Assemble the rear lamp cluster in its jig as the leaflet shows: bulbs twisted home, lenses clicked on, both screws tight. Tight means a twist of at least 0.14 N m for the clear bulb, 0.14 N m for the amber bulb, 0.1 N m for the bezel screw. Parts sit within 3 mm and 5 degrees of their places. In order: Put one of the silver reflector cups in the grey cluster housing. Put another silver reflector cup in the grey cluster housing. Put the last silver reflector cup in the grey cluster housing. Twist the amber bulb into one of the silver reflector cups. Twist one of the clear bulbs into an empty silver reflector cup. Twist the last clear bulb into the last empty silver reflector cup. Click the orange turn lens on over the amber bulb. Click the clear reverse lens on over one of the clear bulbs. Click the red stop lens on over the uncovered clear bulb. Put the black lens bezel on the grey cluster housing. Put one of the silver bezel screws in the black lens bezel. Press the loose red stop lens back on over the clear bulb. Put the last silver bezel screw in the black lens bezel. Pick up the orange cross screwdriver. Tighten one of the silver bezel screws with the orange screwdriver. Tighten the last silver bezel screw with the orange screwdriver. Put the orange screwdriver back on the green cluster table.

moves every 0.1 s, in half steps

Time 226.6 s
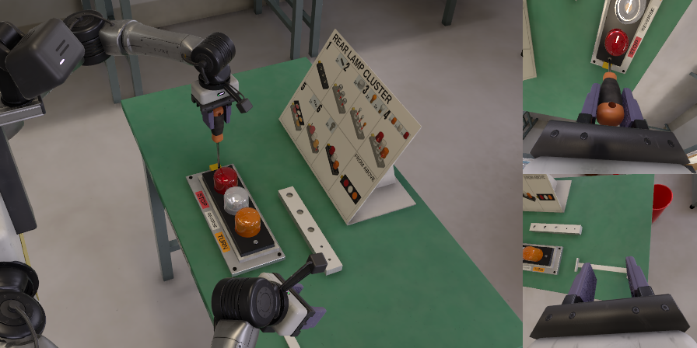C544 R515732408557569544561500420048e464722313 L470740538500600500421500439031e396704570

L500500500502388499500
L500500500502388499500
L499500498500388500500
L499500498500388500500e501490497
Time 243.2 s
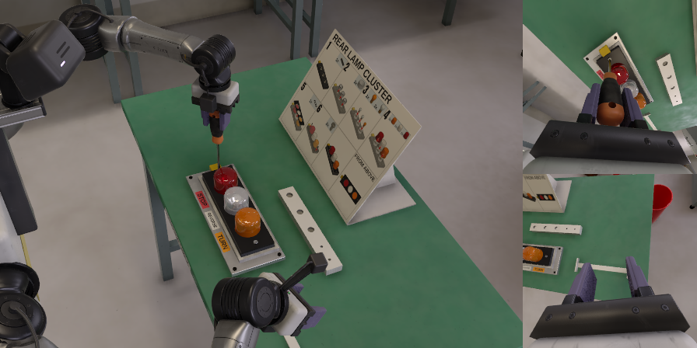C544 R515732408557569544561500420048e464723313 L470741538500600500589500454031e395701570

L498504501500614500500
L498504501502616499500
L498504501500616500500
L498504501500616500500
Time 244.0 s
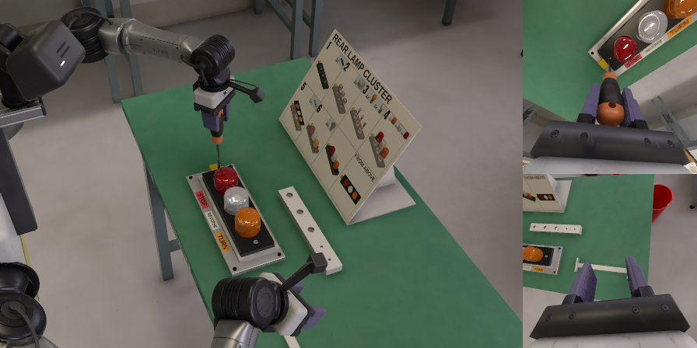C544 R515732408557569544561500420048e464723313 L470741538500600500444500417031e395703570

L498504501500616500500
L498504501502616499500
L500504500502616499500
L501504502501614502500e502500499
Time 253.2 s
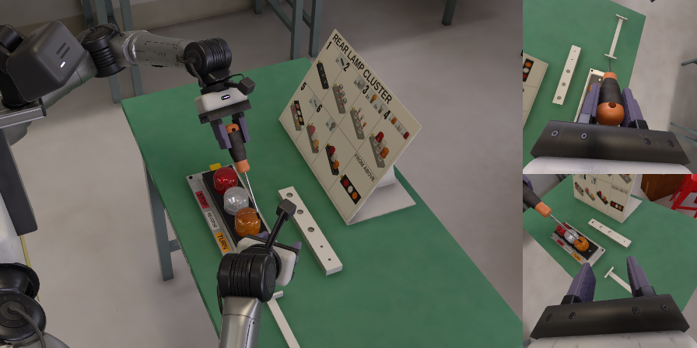C544 R503724436527553580595499468052e474730326 L483718490531572438412497452031e406711564

R456472592517440487500e538518567 L518526424470518477500
R456474592517442487500e539522579 L509540458482510488500
R456476592515444488500 L505538485493504494500
R458484591515448488500 L501528497
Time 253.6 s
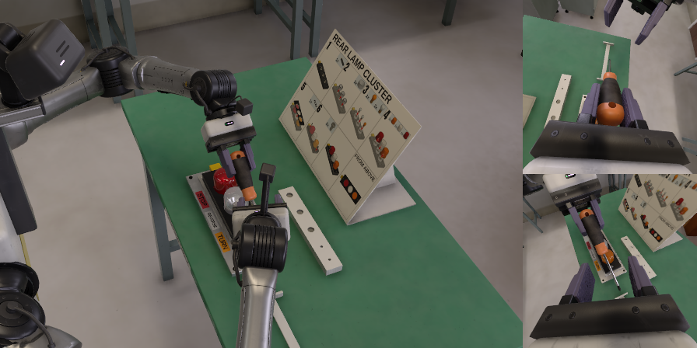C544 R494719456495543590599491510054e482735342 L486725479533558425408500460031e409722561

R467504581512460491500 L501514502
R478526566507474495500 L500506500
R487542550503488497500
R493544537502496499495
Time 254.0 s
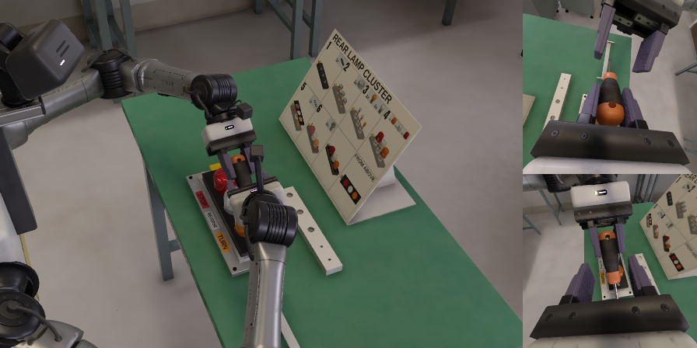C544 R489722471477538590594485530054e486741357 L486727480533558425408500460031e408723561

R497538527500500500500
R499526520500502500494
R501516513
R500512506 L500500500
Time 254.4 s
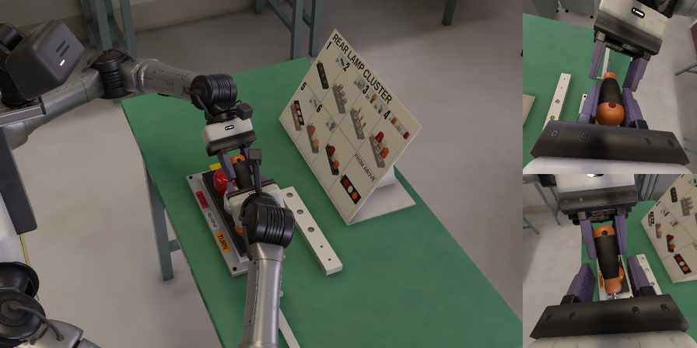C544 R488728475478538590594485530048e485744360 L486727480533558425408500460031e408723561

R501508502
R501504502500500500464
hold
hold
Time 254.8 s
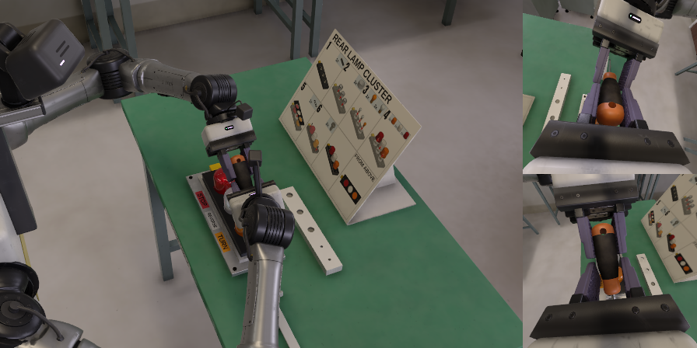C544 R488730476478538590594485530031e485745361 L486727480533558425408500460031e408723561

hold
hold
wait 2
L500500500498500501523
hold
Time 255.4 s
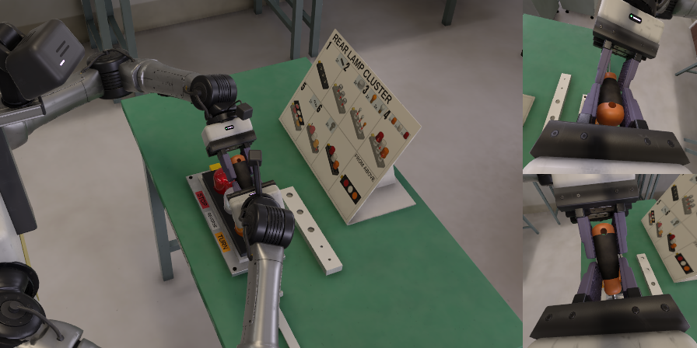C544 R488730476477538590594486530029e485745361 L486727479533557425408500460031e408723561

hold
hold
hold
hold
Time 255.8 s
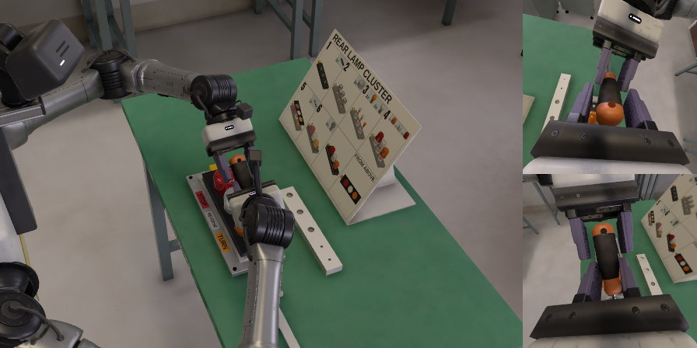C544 R488729476478538590594485530029e485745361 L486727479533557425408500460053e408723561

hold
hold
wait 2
L493488516
L484476532
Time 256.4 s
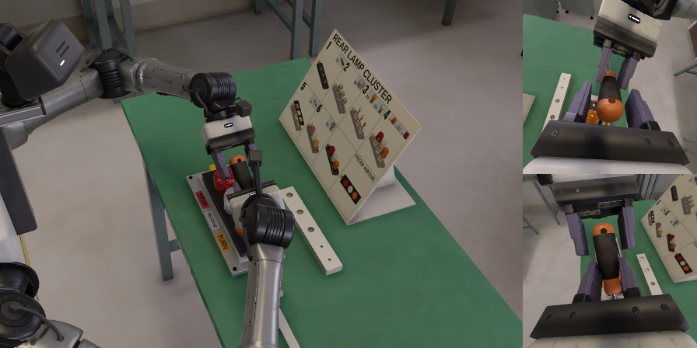C544 R488729475478538590594485530029e485745361 L485725481533557425408500460054e408723562

L477460552
R502502499 L473452568
R517512494496500500500 L466454579502492499500
R536524488491500499500 L461468583503482501505
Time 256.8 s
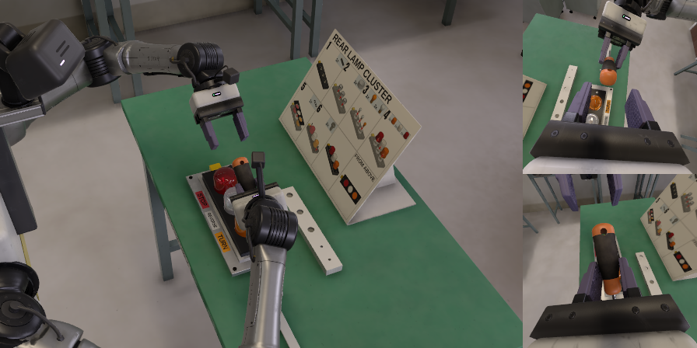C544 R491731475478540589594486530029e485745360 L479716496536558427410501456054e399719568

R557538480485502499500 L458488587501466504500
R574550474482502498500 L458508591502454506509
R581556471480502499500 L458522591503446507500
R584558472480502499500 L457528589503440507505
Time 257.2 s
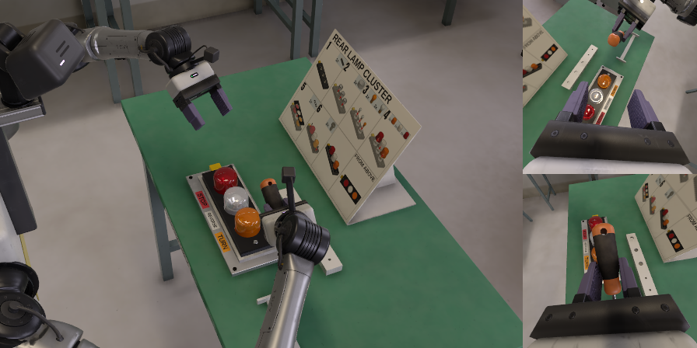C544 R506742469479551583595489530029e485744360 L470718515556561444430498428067e379717577

R584556472480502499500 L457530589503438507500
R581556471478502498500 L455530590503440507504
R581556471478504498500 L455530590503440507500
R584554472480504497500 L455530590505438507504e419486507
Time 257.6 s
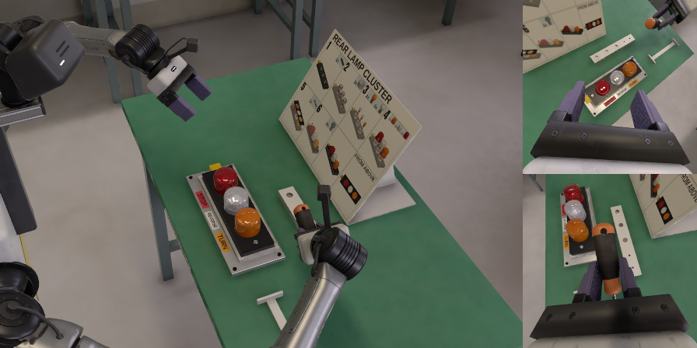C544 R524754463481563575595493530029e486742363 L460725534572565474469497405076e358715581

R584556472480502499500 L453530591505438507500
R583554470478502500500 L453530589503440507503
R583554470478502498500 L457526579502448506500
R583556470480504497500 L466520562502460506500
